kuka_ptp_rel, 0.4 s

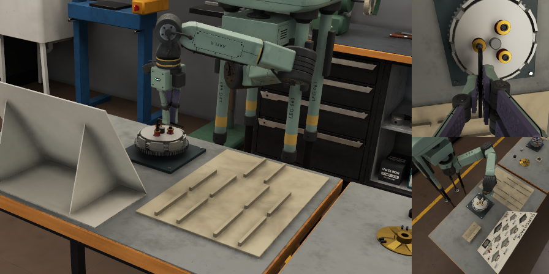R joints -55 107 71 107 66 104 39, 654 -13 126, -4 0 -100, -99 11 4, 4. Torso joints 603. Base. Camera 1826 770 655, -80 -45 -38, -51 86 5

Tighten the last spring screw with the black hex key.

PTP_REL {A1 2.83, A2 0.65, A3 1.43, A4 -2.99, A5 1.51, A6 0.09, A7 28.67}
GRIP(0.0)
